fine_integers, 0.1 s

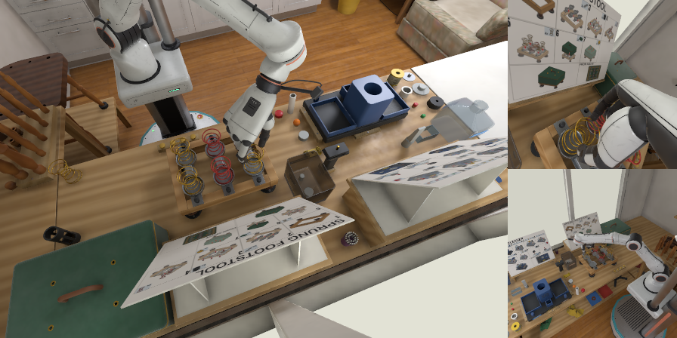R 670 290 206, 0 -3 -100, 48 -88 3, 36, tips 22 27 177, 21 104 178, 9 64 89, -15 61 79, -31 60 72. Base. Camera 1019 174 798, -44 14 -89, 35 93 -2
66967,28993,20617,30171,7641,-136,3583,2153,2697,17654,2089,10392,17786,922,6428,8885,-1473,6125,7914,-3119,5965,7236,0,0,0

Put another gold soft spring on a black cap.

66925,29121,20159,30169,7641,-147,2081,2199,3584,17542,2265,9558,17624,926,6378,8948,-1471,6102,7892,-3047,5955,7251,-1,-22,-1
